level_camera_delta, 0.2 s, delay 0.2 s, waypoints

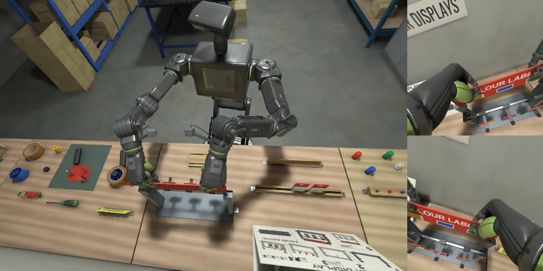R -253 651 246, 36 92 -14, -20 -7 -98, 0, tips 15 42 123, 16 53 126, 7 45 63, -10 42 56, -22 41 51. L -89 649 230, -38 92 -6, 3 7 100, 0, tips 16 -41 123, 17 -53 125, 6 -45 63, -10 -43 56, -22 -41 51. Base. Camera 1011, -11 83 55, 99 13 0

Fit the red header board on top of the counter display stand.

R502504504494502498500t506539476i511454466m500500500r500500500l501499501 L502500502494502498500t506461476i510543469m500500500r500500500l501501501 B500501500
